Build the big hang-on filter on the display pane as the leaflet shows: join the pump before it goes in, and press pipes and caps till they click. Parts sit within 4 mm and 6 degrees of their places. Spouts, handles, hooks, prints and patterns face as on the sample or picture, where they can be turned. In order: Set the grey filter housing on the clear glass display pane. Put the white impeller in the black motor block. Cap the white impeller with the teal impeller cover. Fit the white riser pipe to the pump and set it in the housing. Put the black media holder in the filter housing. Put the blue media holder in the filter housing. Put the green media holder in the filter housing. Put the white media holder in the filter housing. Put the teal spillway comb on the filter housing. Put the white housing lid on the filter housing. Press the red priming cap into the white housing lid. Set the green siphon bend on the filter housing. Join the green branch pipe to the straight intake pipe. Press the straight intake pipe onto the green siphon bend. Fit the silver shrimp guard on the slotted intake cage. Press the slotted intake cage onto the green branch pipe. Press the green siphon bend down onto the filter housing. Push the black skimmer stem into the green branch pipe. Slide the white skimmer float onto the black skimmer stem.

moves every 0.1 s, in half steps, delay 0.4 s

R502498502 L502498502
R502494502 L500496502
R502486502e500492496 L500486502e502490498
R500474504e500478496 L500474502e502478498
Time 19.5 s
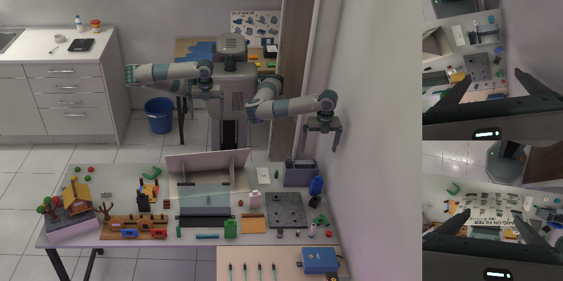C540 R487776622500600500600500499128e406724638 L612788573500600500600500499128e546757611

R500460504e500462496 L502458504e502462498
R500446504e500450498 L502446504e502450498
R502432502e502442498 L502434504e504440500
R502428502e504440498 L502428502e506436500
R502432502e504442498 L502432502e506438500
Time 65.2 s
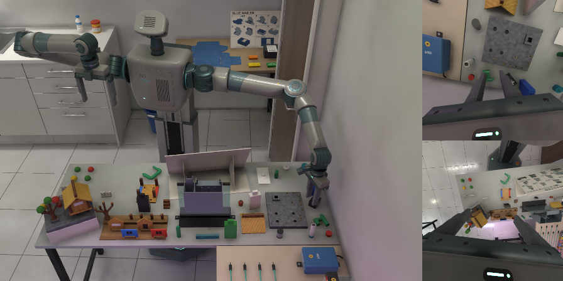C540 R372730590500600500597500474128e295679627 L604839545500600501465499594040e584740622

hold
hold
hold
hold
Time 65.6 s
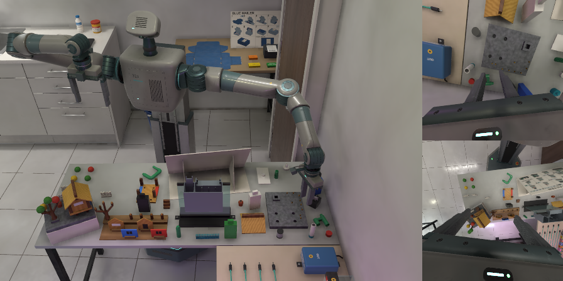C540 R369730590500600500597500474128e293678626 L601839545500600501465499594040e581740622

hold
hold
hold
hold
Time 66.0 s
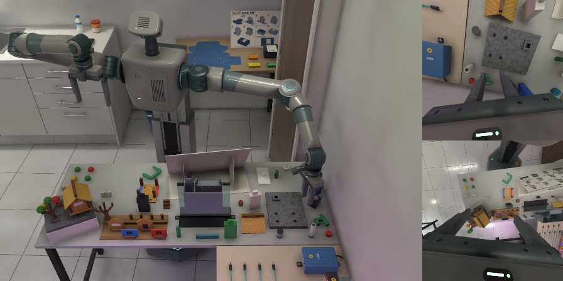C540 R368731590501600500597500474128e293679627 L600838544500600501465500594040e582740622

hold
L498496517500500500528
L504498532
R503498503 L509498562
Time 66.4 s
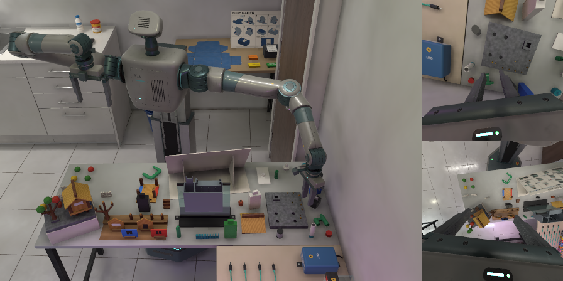C540 R369730590500600500597500474128e293678626 L602839545500600501465499594040e581740622

L510498586
L513496612503502497500
L515496630506506492500
L518496642513506487500e513480596
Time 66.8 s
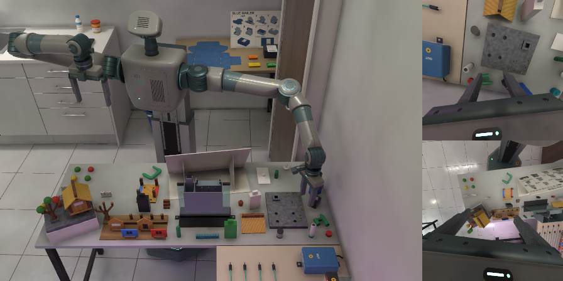C540 R368730590500600500597500474128e293679627 L601838546500600501465499594068e582740623

L519500648519504483500e508480591
L519506648522496482500
L521516645524488480500
L520528643522476478500
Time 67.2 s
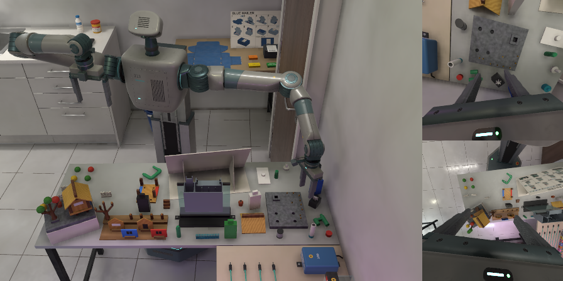C540 R369730590500600500597500474128e293678626 L604838562502600502466499594068e585737637

L519538639517468475500e499480537
L521546637514464472500e498486535
L518550635511464470500e499494529
L520552635509466469500
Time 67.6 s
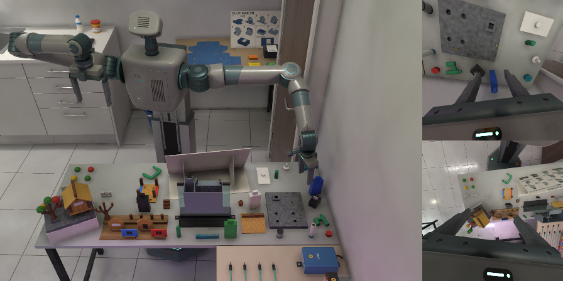C540 R369730590500600500597500474128e293679626 L607840585511599512465492593068e586733650

L519552629509468469500
L518550615507472469500
L517546597506478474500e501508487
L515538570504484483500e501510487
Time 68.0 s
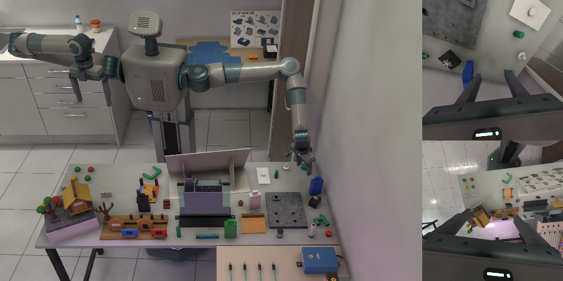C540 R369730590500600500597500474128e293679626 L610847607522594524447491584068e586730657

L512530549503490489500e501510487
L509520529e501510487
L504512517
L502506508
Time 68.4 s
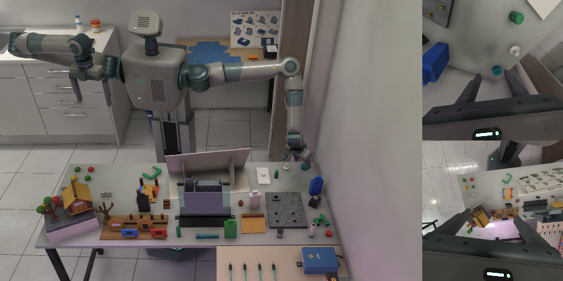C540 R369730590500600500597500474128e293679626 L614855626533589533433498574068e586729657

hold
hold
hold
hold
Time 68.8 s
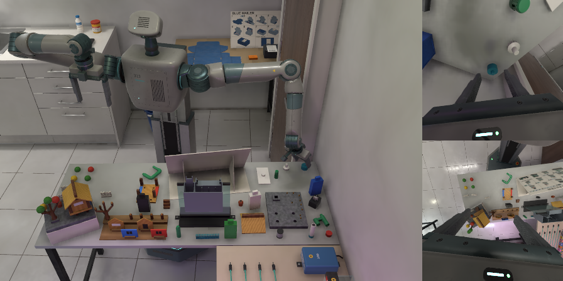C540 R369730590500600500597500474128e293679626 L616860632536586535430500571068e586731655

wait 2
L503510505
L508526508498500500500
L516542515e501514461
L519552520e500516440
L519546520e498508441
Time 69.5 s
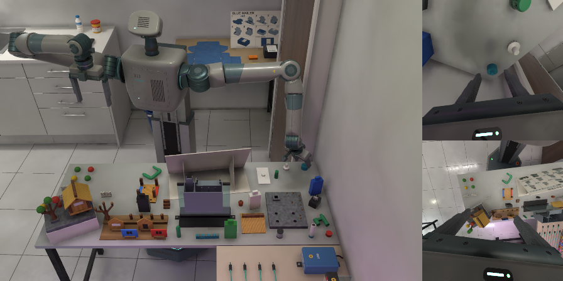C540 R369730590500600500597500474128e293679626 L616860632536586535430500571068e586731655

L514532515e498510449
L507518511e498504466
Le498502476
hold
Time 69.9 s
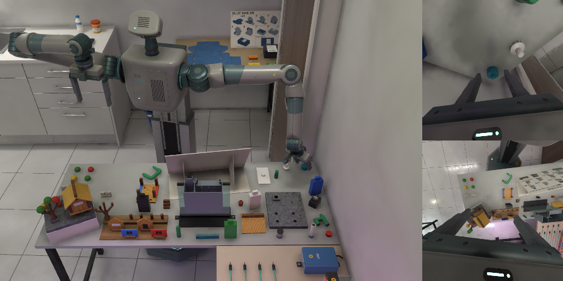C540 R369730590500600500597500474128e293679626 L618867634536587535430500571068e586733650

hold
hold
L498498500500500500460
L498498500500500500460
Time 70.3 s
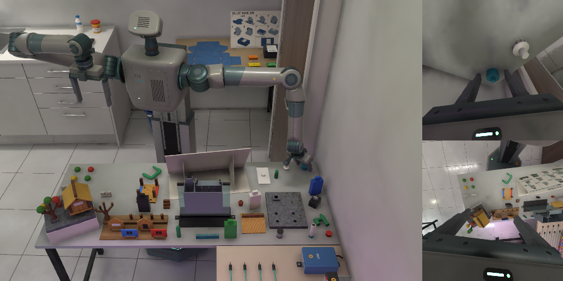C540 R369730590500600500597500474128e293679626 L620871635536587535430500571068e586734644

L499498502500500500460
L499498502500500500463
L499496502
L500490502
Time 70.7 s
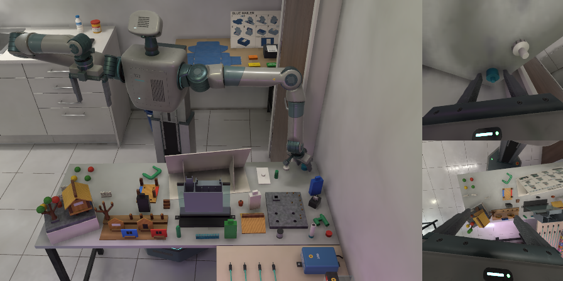C540 R369730590500600500597500474128e293678626 L620871635536587535430500571037e586734643

L500480500e499486506
L500462498e500476516
L498444490500498500500e500468525
L493430473500496500500
L492422450500492500500
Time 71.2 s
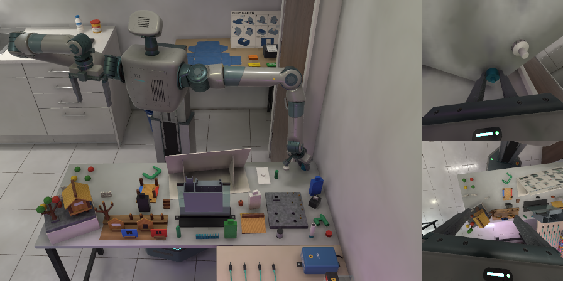C540 R369730590500600500597500474128e293678626 L620870635535587535430500571036e586734643

L490420424500488500500
L489418404500486498500
L486420390500484498500
L484420382500482500500e500516473
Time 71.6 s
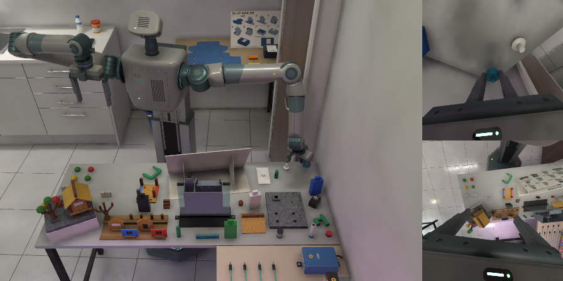C540 R369730590500600500597500474128e293679626 L619862633535587535429500570036e586729647

L483420381500482500500
L483420381500482500500
L483420381500482500500
L483422381500482500500
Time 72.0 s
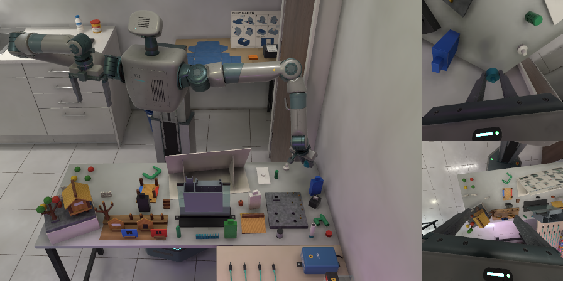C540 R369730590500600500597500474128e293679626 L617848615532587538423500564036e585727646

L486434384500484500500
L491454393500484498500
L500492405500484498500
L509530420500482498500
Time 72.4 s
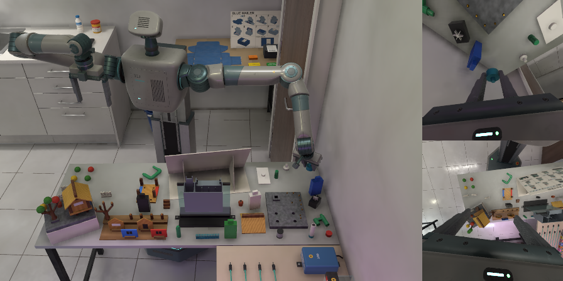C540 R369730590500600500597500474128e293679626 L615837598528587541417500556036e585730641

L519570436500482500500
L525596449500484498500
L526604461500488498500
L520596473500492498500
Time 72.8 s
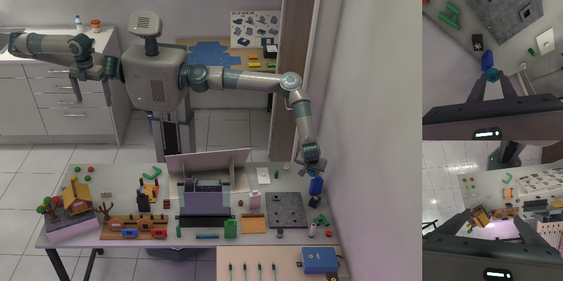C540 R369730590500600500597500474128e293679626 L615832579523587544412500547036e583737625

L515574484498494499500
L507552494
L504530499
L500518502
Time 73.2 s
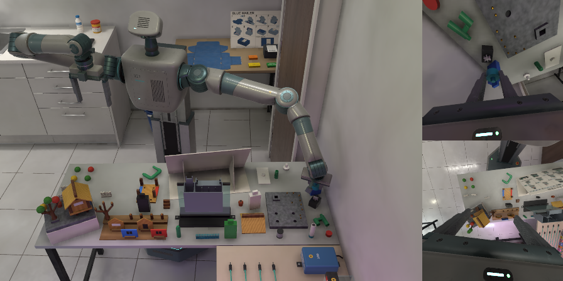C540 R369730590500600500597500474128e293679626 L618846572519586546408499540036e578745613

hold
hold
hold
hold
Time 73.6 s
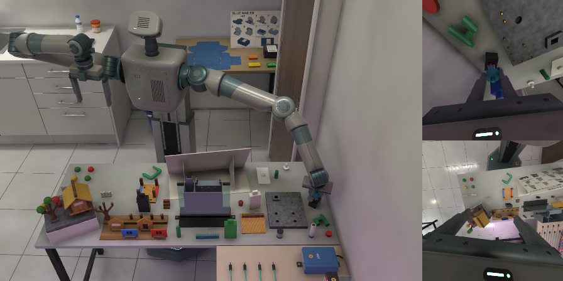C540 R369730590500600500597500474128e293679626 L620855570519587546408500538036e574752606

hold
L499496502
hold
hold
L500498502
